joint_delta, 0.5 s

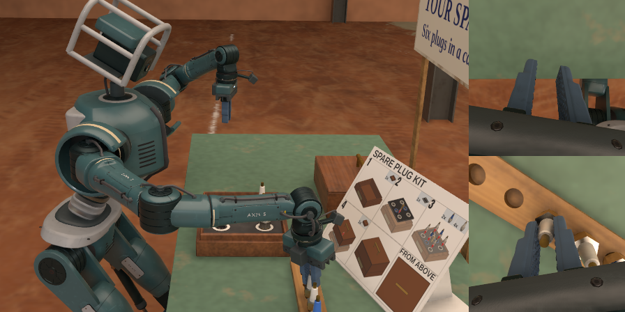R joints 89 42 -90 66 97 -80 -35, 597 -278 62, 10 18 -98, 86 -52 -1, 16. L joints 92 101 -57 132 114 -115 37, 234 391 210, 0 0 -100, 1 -100 0, 22. Torso joints 300. Base. Camera 698 -1513 841, -21 91 -36, 97 23 1

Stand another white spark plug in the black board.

R521510509537500476531485 L500501500500500500500500 B500500500
